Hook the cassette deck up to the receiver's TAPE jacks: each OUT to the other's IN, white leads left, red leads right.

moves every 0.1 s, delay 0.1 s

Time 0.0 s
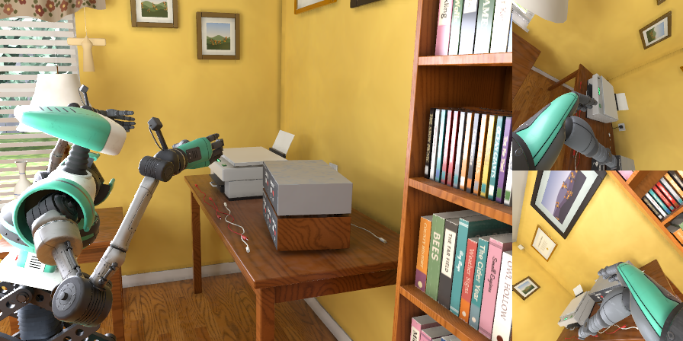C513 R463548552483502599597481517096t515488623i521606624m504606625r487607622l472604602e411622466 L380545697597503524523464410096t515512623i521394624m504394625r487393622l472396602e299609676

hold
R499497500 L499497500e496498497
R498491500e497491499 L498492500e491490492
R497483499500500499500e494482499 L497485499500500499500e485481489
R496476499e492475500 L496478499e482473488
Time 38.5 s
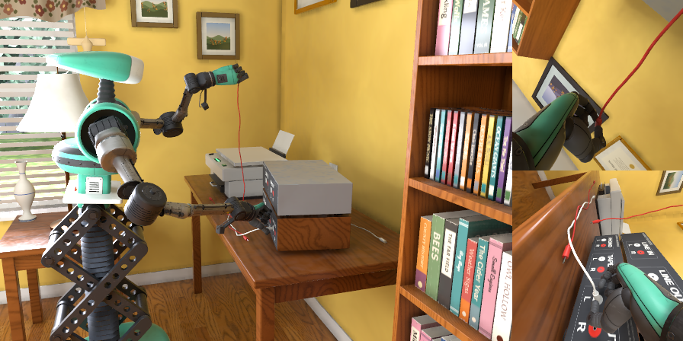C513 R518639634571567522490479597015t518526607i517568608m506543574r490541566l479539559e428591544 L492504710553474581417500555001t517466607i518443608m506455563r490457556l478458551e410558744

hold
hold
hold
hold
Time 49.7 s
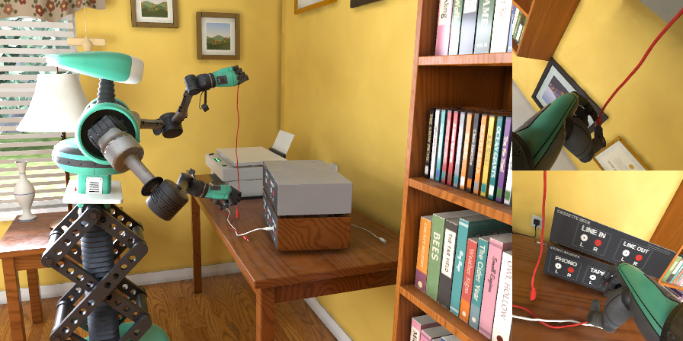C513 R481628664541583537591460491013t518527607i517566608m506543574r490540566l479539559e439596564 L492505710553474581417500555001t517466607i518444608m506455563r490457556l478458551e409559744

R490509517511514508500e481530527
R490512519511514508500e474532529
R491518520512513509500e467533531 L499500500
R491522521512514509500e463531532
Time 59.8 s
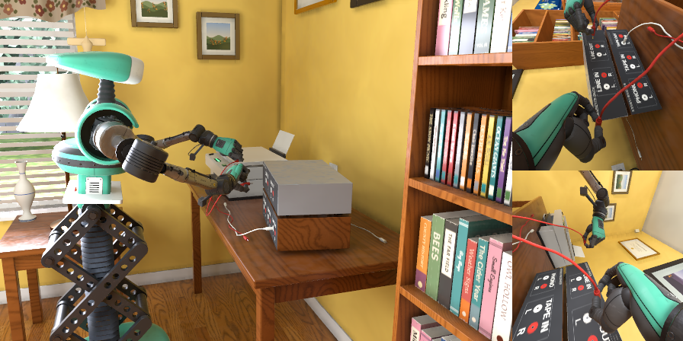C513 R500600642569552550479447583002t518534607i519556608m507545563r490542556l478541551e432556531 L490601707568564535447511584002t517466607i519444608m506455563r490457557l478458552e376587755

R507499495489504500500e500495499 L504516481496502503500t500495498i501506497m500500499r499500499
R504500496493503500500 L502508489
R504499497494503500500 L502505491499501501500t500496498i501505497
R502500499495503501500e502497501 L502505490499501501500m500500501l500500501
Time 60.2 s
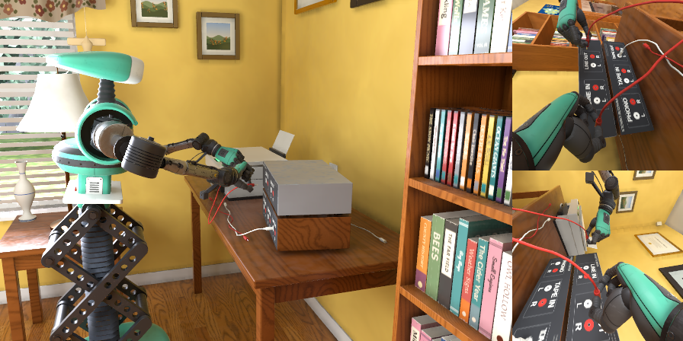C513 R502600640571557541483457589002t518534607i519556608m507545563r490542556l478541551e432555531 L491606701567567532448512584002t517466607i518444608m506455563r490457556l478458551e379590751

R502499500495503500500 L503505490499501501500
R504500499494503500500 L503506491499501501500r500500501
R507500497491504500500 L505507490498501501500
R508502495490505501500e512471510 L506507489498501502500
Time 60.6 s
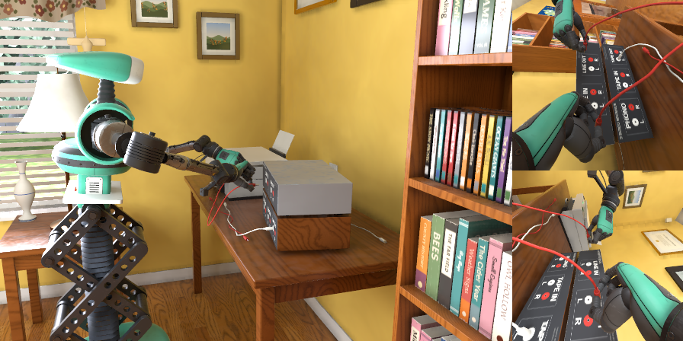C513 R504601639572561532488466593002t518534607i519556608m507545563r490542556l478541551e435547533 L492609696566569529449513585002t517466607i519444608m506455564r490457557l478458552e381592749

R514502492490504499500e510475510 L506506490498501502500
R518505491491501499500 L505505492498501501500
R518503492494499498500 L503503495
R513504494496499499500i502490494r500501499
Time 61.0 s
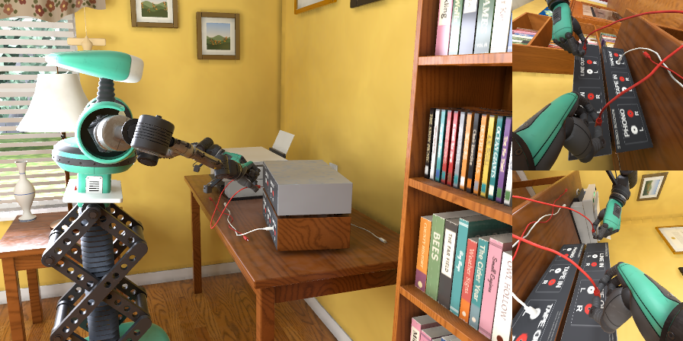C513 R510602635574563523490477597002t518534607i519556608m507545563r490542556l478541551e438540536 L494612692565571527450514585002t517466607i519444608m506455564r490457557l478458552e383592746

R507502498
R503500500
R501500500 L499499500
hold
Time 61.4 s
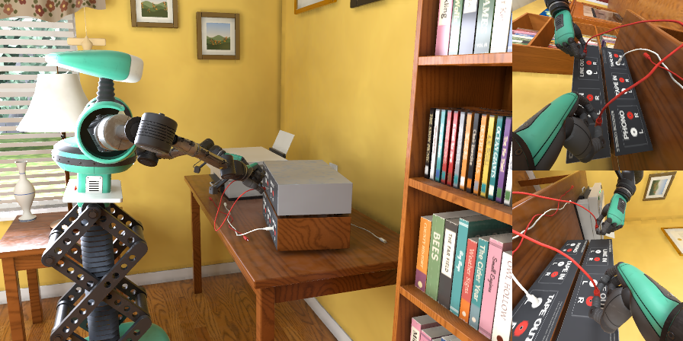C513 R512603635574563522489479597002t518534607i519556608m507545563r490543556l478541551e439540537 L495612692565571527450514585002t517466607i519444608m506455564r490457557l478458552e383592746

hold
hold
R500502501500499500500
R501505502500498500500t500508496
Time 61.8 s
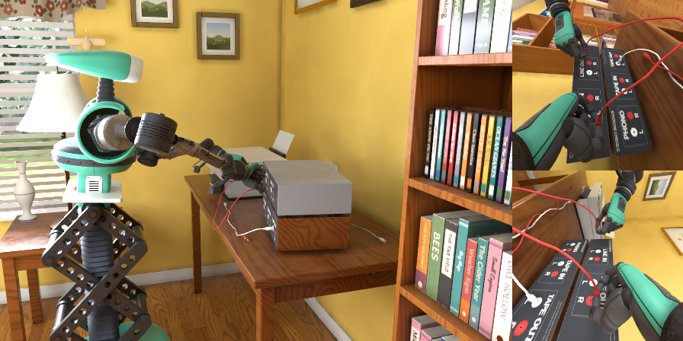C513 R513603635574563522489479597002t518534607i519556608m507545563r490543556l478541551e439541537 L494612692565571527450514585002t517466607i519444608m506455564r490457557l478458552e383592746

R502509503500497501500
R504511503500496501500
R505510503500496501500
R505506502
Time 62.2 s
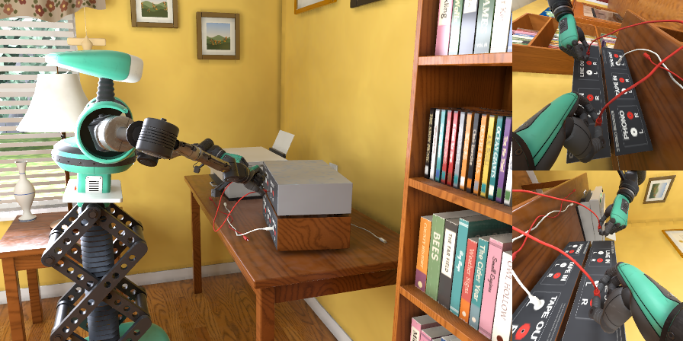C513 R514607636572564526484479597002t518534607i519556608m507545563r490543556l478541551e440546538 L494612692565571527450514585002t517466607i519444608m506455564r490457557l478458552e383592746

R504502502500499500500
R504500501
R503499500
R503500500
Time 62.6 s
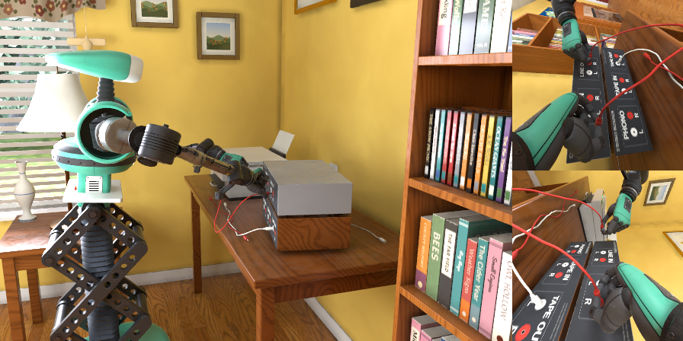C513 R516608637572564526484479596002t518534607i519556608m507545563r490543556l478541551e441548538 L494612692565571527450514585002t517466607i519444608m506455564r490457557l478458552e383592746

R503500500
R503500501
hold
R502500500
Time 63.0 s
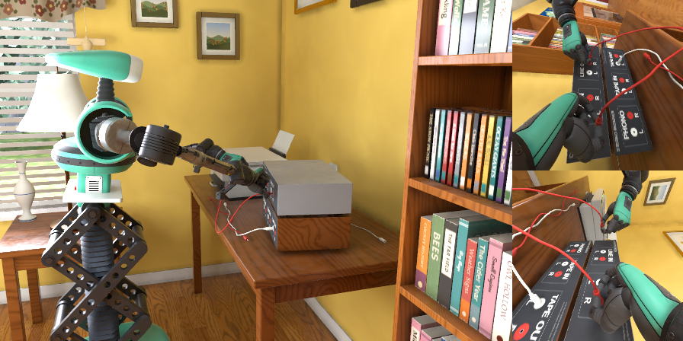C513 R516608637572564526484479596002t518534607i519556608m507545563r490543556l478541551e442548539 L494612692565571527450514585002t517466607i519444608m506455564r490457557l478458552e383592746

hold
hold
hold
R502499500500500501500
R502499500500500502500t501514493i503486490m500500501r500500501
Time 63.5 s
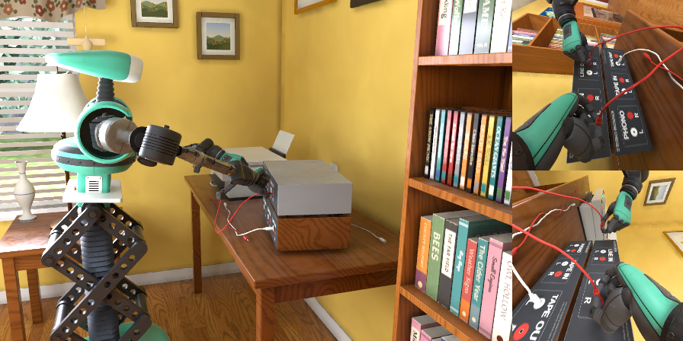C513 R517608637572564526484479596002t518534607i519556608m507545563r490543556l478541551e442548539 L494612692565571527450514585002t517466607i519444608m506455564r490457557l478458552e383592746

R503499500t502521487i505480484
R505499500500500501500t502523486i505479483
R508499499t502524485i505478482r500501500
R510499499m500500499r500501499
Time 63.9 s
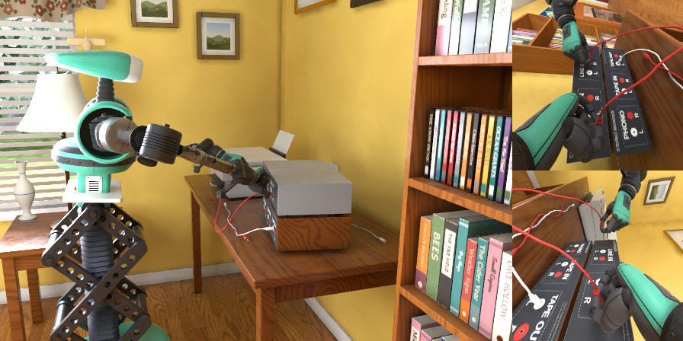C513 R517608637571566527484479596002t519534607i519556608m507545564r490542557l478541551e442548539 L494612692565571527450514585002t517466607i519444608m506455564r490457557l478458552e383592746

R510500499
R512499499
R514500499e502507502
R515500499e502506502
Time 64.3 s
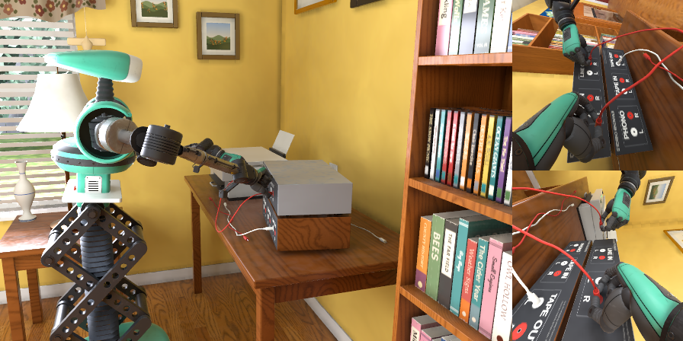C513 R519607637570566527483479596002t520533607i519556607m507545563r490543556l478541551e443549540 L494611692565571527450514585002t517466607i519444608m506455564r490457557l478458552e383592746

Re502506503
Rt501525484i505479485
R508500498
R504500498
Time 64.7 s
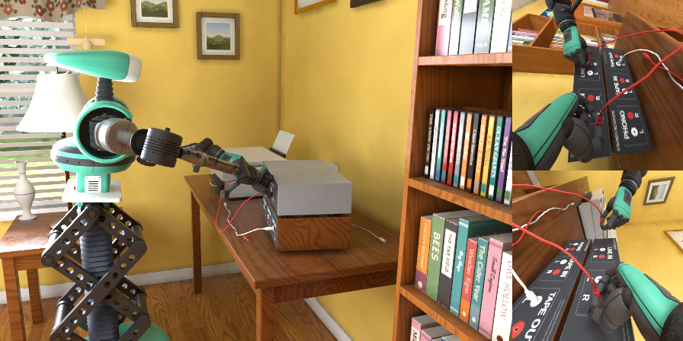C513 R519607637571565527483479596002t520534607i519556607m507545563r490543556l479541551e443550540 L494611692565571527450514585002t517466607i519444608m506455564r490457557l478458552e383592746

R503500499
R501500499
hold
R501500499
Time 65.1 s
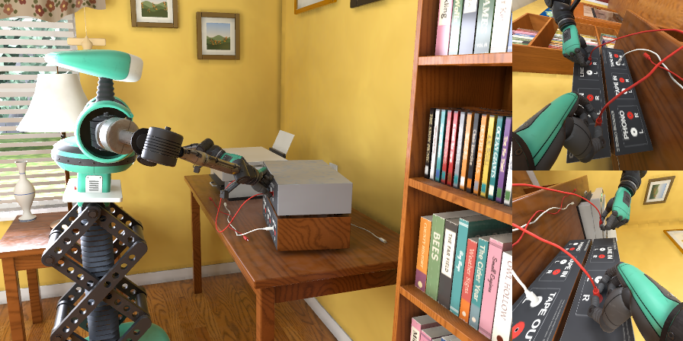C513 R519607637571565527483479596002t520534608i519556608m507545563r490543556l478541551e443549540 L494612692565571527450514585002t517466607i519444608m506455564r490457557l478458552e383592746

hold
hold
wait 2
Rt500515491i503487492
Rt500501499i500498499
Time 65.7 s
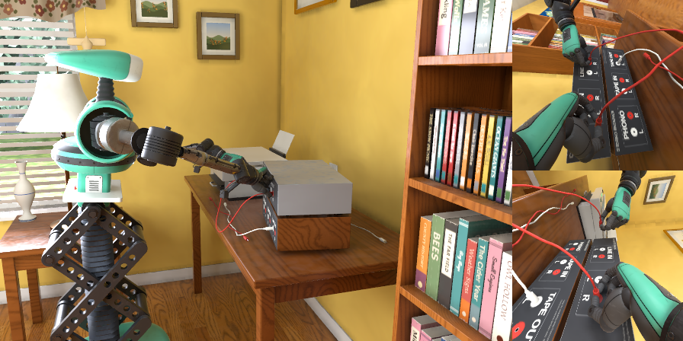C513 R519607637571565527484479596002t520534608i519556608m507545563r490543556l478541551e442549540 L494612692565571527450514585002t517466607i519444608m506455564r490457557l478458552e383592746

Rt500499500i500501500
Rt500498500i500502500
Rt500498500i500502500
Rt500497500i500502500
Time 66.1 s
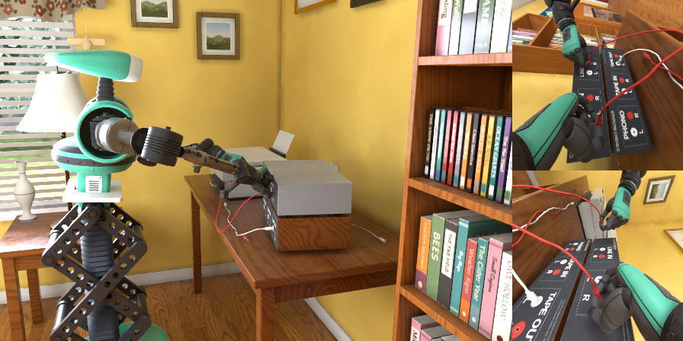C513 R519607637571565527484479596004t520532608i518558608m507545563r490543556l478541551e442549540 L494612692565571527450514585002t517466607i519444608m506455564r490457557l478458552e383592746

Rt499494500i499508499m500499504r500499502l500498502
Rt498497499i499507499m500499506r500500504l500499504
Rm500500506r500499504l500499505
Rm500500506r500497504l501499508
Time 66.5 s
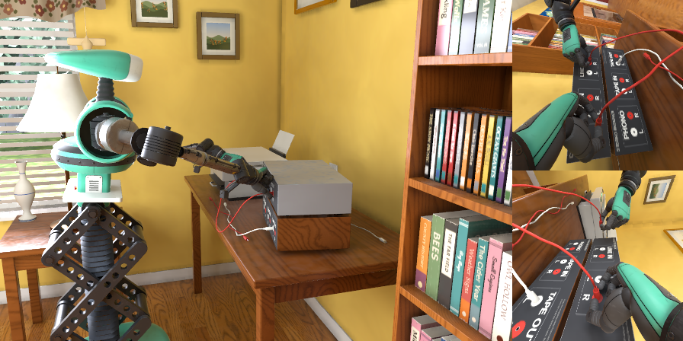C513 R519607637571565526484479596012t519528607i518565607m507544567r490543559l478540553e442549540 L494612692565571527450514585002t517466607i519444608m506455564r490457557l478458552e383592746

Rt499501500m500499505r500497504l500499507
R501500501m500499504r500499505l500499507
R501499500l500500505
R499497498499500501500l500501503
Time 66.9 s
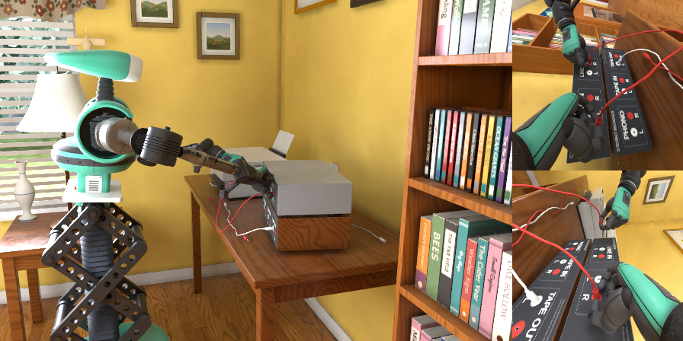C513 R519607637571565527484478596011t518529607i517566607m507543573r490540565l479538562e442549540 L494612692565571527450514585002t517466607i519444608m506455564r490457557l478458552e383592746

R497492495 L501501498500501500500
R494486492499501502500l500501499 L501503495500502501500
R490484485497502503500l500500497 L501506490500504501500
R488486475495503506500l501499497e486471490 L501509485500507502500e503500499
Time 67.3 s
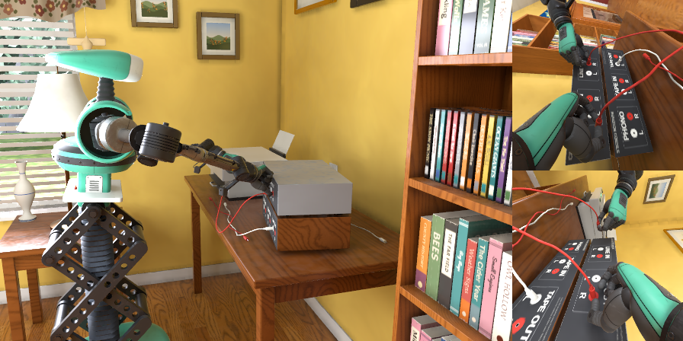C513 R518603635570567525485480597011t518529607i517566607m507543574r490540566l479540563e440542538 L495613691565572525451513586002t517466607i519444608m506455564r490457557l478458552e384592746

R488494466493505509500l500500498e481478486 L502512480500510504500e512497497
R488507459492507511500l500500499e479493484 L503514476500513507500e518494496
R489519457493509509500l500500499e477509481 L504516472500515508500t501496498m500500501
R489529459496511506500e477521480 L505520467500517507500t501495498i501506497m500499500
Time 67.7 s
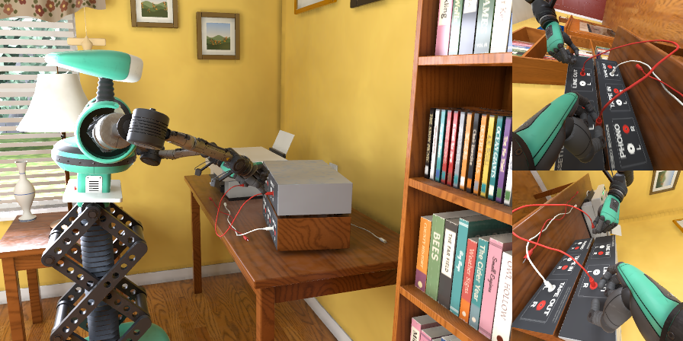C513 R512603620563576514494487599011t518529607i517566607m507543574r490540566l479539560e431539531 L495618682563576516464510593002t517466607i519444608m506455564r490457557l478458552e390590744

R490531465498512502500e477524484 L505522465500516504500t501494497m500500499r500500499
R492525474499512498500e480521488 L506521468499511498500t501493497i501507496m500500499l500500499
R494518481500511496500e483517491 L506519472498507494500t501492496i501508495
R495515485501510495500e485514493 L506518475497504492500t501491496i502509495
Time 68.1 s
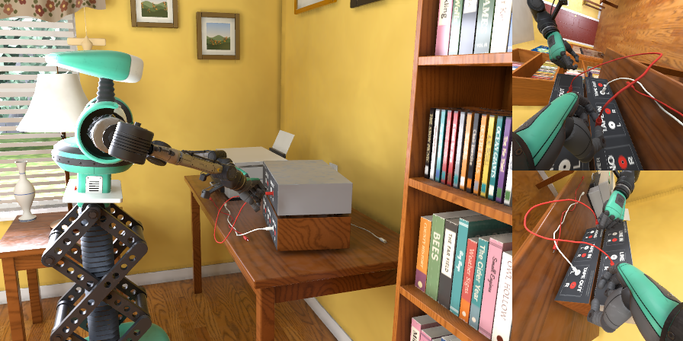C513 R509615607564577502510489599011t518529607i517566607m507543574r490540566l479539560e423547525 L498627668563578504482510598002t517466607i518444608m506455563r490457556l478458551e396592737

R496514485501509495500 L509516478497502491500t501492497i502508496
R496515485501509495500 L512516482496500489500t501493497i501507496
R496514485501508495500 L515515484496499489500t501494497i501506496
R495514485500508496500 L518515486497499491500t501493497i501507496
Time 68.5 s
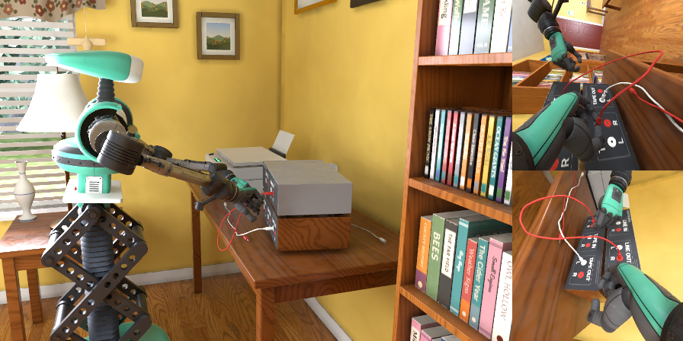C513 R507621600569572494523486596011t518529607i517566607m507543574r490540566l479539560e418551523 L503635658574567498487518598002t518466607i519444608m506455563r490458556l478458551e397597731

R496514486500507498500e496500499 L519513487498500494500t501492496i502508495
R497511490500505499500e499499500 L515509491498501497500t501491495
R498506493e500499500 L510505495
R499503497 L504503499500501499500t501491496
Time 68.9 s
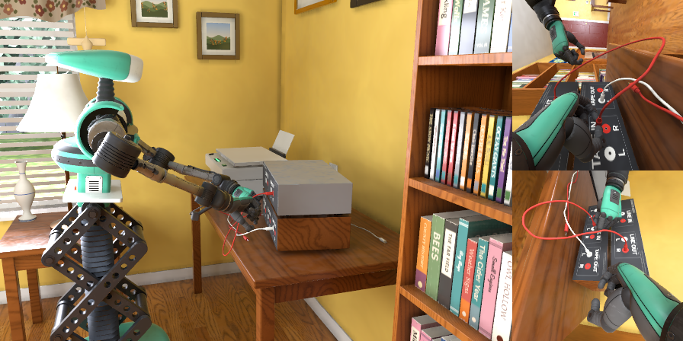C513 R506626595569571489530486594011t518529607i517566607m507543574r490540566l479539560e417552523 L509638654577563496489521597001t518466607i520444608m506455563r490458556l478458551e402595725

R500501499 Lt500494497i500506496r500499499
R500500500 L500500500t501496498i500504497r500499500
Ll501500501
Li501504498m500500501r500500501
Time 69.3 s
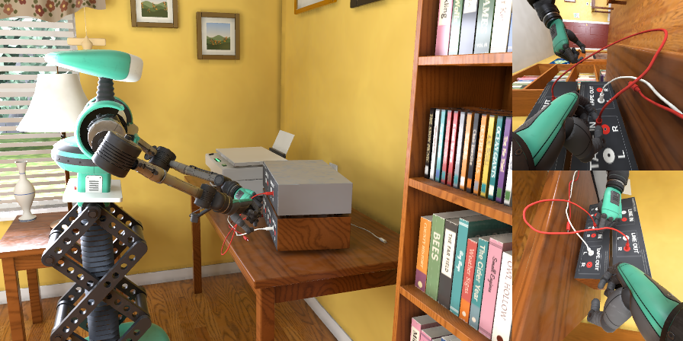C513 R505626595569571489530486594011t518529607i517566607m507543574r490540566l479539560e417551523 L510639654578563495490521597002t518466607i519444608m506455563r490457556l478458551e403595725

Lt500496498
hold
hold
hold
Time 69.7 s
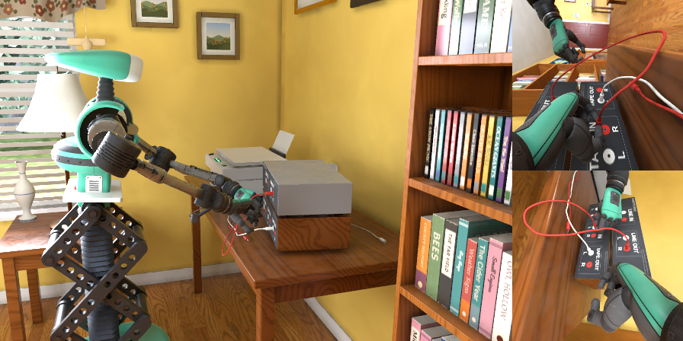C513 R505626595569571489530486594011t518529607i517566607m507543574r490540566l479539560e417551523 L510639654578563495490521597002t518466606i519444608m506455564r490457557l478458552e403595725

L500502500
L501505499500499500500
L502509498500498500500
L503511497500498500500
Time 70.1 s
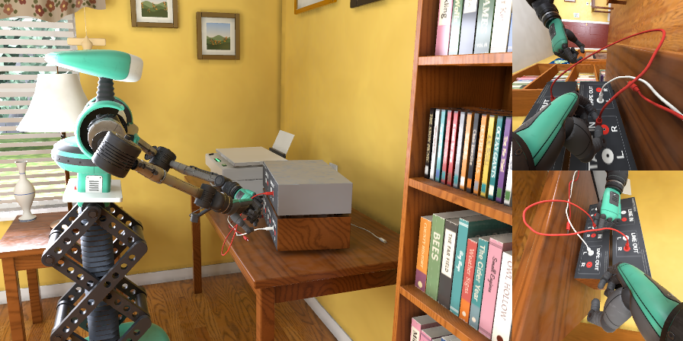C513 R505626595569571489530486594011t518529607i517566607m507543574r490540566l479539560e417551523 L510641654578563496488521597002t518466606i519444608m506455564r490457557l478458552e403595724

L505509497500498500500
L506505498
L505502500
L504500500
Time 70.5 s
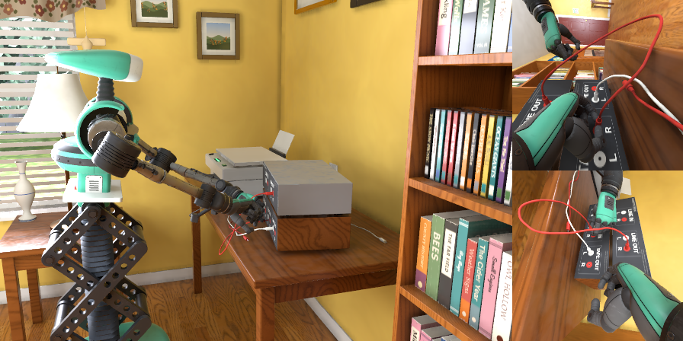C513 R506626595569571489530486594011t518529607i517566607m507543574r490540566l479539560e417551523 L512644653578563497487521597002t518466606i519444608m506455564r490457557l478458552e404595721

L503499501
L503499501
L503500501
L503500501
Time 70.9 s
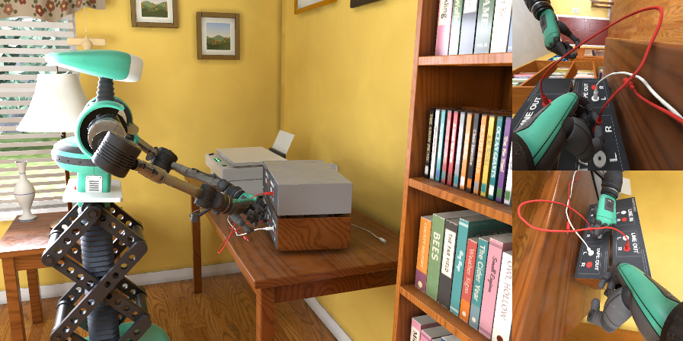C513 R505626595569571489530486594011t518529607i517566607m507543574r490540566l479539560e417551523 L513644653578563497487521597002t518466606i519444608m506455564r490457557l478458552e405595720

L503499501
hold
Lt500495498i501506497
Lt500494497m500500499
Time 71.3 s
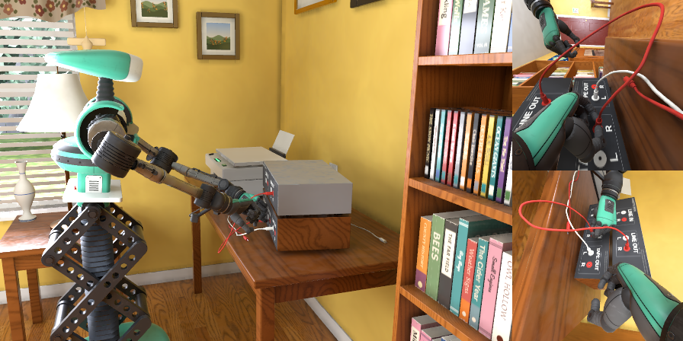C513 R505626595569571489530486594011t518529607i517566607m507543574r490540566l479539560e417551523 L514643653578563497487520597002t518466606i519444608m506455564r490457557l478458552e405595720

R500500500 Lt500493497i501507496r500500499l500500499
Lt500492497i501508496
Lt500491496i501509495
hold
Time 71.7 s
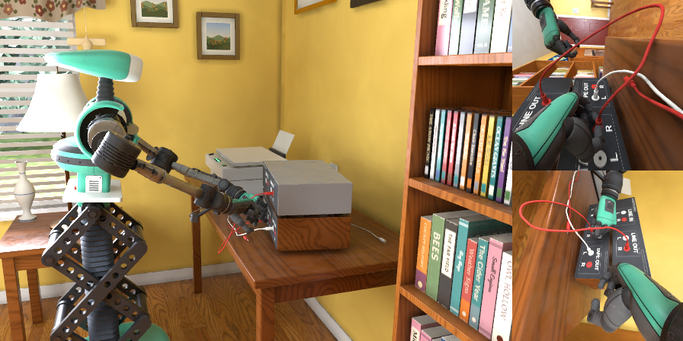C513 R505626595569571489530486594011t518529607i517566607m507543574r490540566l479539560e417551523 L514643653578563497487520597001t518466606i518444608m506455563r490457556l478458551e405595720

Lt501491496
L499500501
L496500500
L494501500500498501500
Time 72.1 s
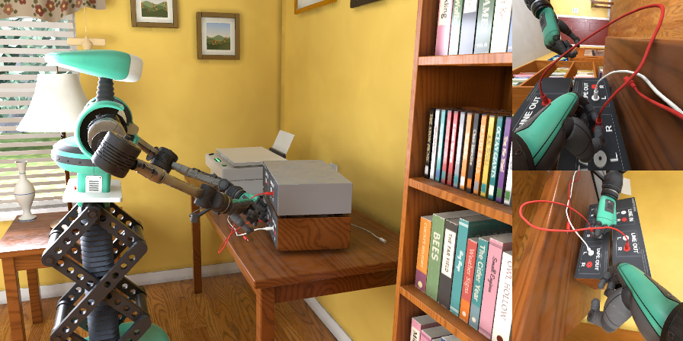C513 R505626595569571489530486594011t518529607i517566607m507543574r490540566l479539560e417551523 L514643653578563497487521597001t518466606i518443608m506455563r490457556l478458551e405595720

L494500499500497501500t500493497i501508496
L497499498500496500500t500496498i501506497
L500500499500496500500i501505497
L502500500500497500500m500500501r500500501l501500501
